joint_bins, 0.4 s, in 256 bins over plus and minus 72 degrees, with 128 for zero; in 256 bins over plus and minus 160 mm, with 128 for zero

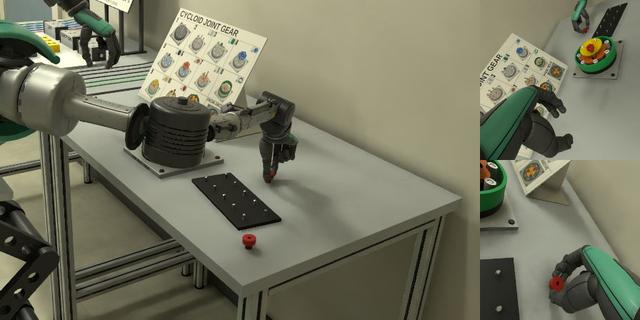R joints 87 54 -88 81 96 -46 -19, 613 -242 874, 0 0 -100, 76 65 0, 18, tips 15 29 125, 24 63 126, 6 62 125, -10 40 63, -21 39 57. L joints 122 88 -103 124 101 -62 -7, 431 263 1023, 0 0 -100, -74 67 0, 36, tips 15 -21 125, 24 -72 126, 6 -72 125, -10 -40 66, -21 -39 59. Torso joints 236. Base. Camera -217 -1182 1469, 56 71 -41, 80 -59 7

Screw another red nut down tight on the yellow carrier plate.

130 129 129 130 128 125 130 9 128 128 128 128 128 128 128 128 128 128 128 126 127 129 125 128 128 128 128 128 128 128 97 128 128 128 128 128 128 128 128 128 128 128 128 128 128 128 128 128 128 128
